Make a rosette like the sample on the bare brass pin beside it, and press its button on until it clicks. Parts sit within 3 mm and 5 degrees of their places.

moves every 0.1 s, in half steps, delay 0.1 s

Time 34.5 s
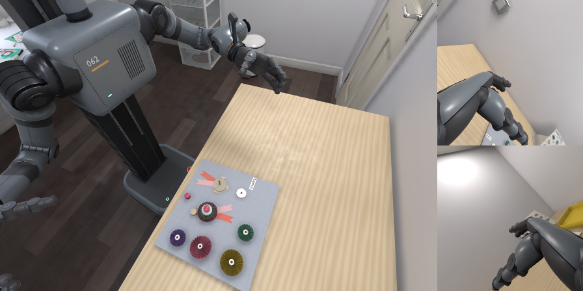C554 R420580268600503508508473404096t517487622i529606624m506607625r482607621e336637350 L526587369500495400404472502096t517513622i529394624m506393625r482393621e471619492

hold
Lm500502500
Lm500519499r501511502
Lm500544486r504542495
Li500501500m500556464r505563468
Lm500543457r504553450
Lm500520468r501526456
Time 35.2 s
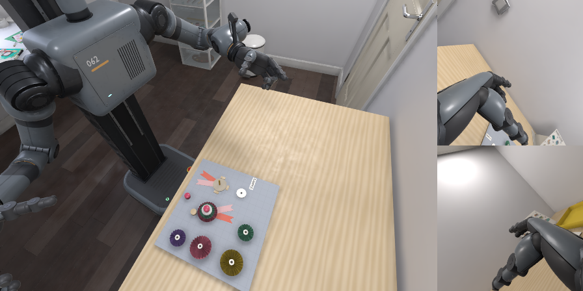C554 R420580268600503508508473404096t517487622i529606624m506607625r482607621e336637350 L526587369500495400404472502076t517513622i529395624m506446602r487448605e471619492

hold
Lm500502494r500501492
Li500501501m500500495r500499494
L493506485505504496500t500494502i499511502
L483514465511510489500t500489502i498517500
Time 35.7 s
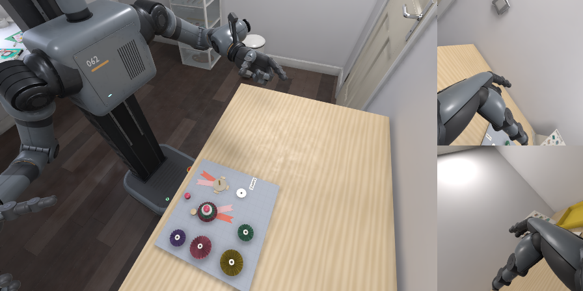C554 R420580268600503508508473404096t517487622i529606624m506607625r482607621e336637350 L525587369499496400404473502071t517513622i529395624m506457576r487460568e471619492

L475520446516514482500t500488502i499514499
L470524432518516481500t500489499i499508494
L466526427521518481500t500490494
L466528427522518480500t500494499i500505498
L468528429523518477500t500488502i499513498m500500497r500500498
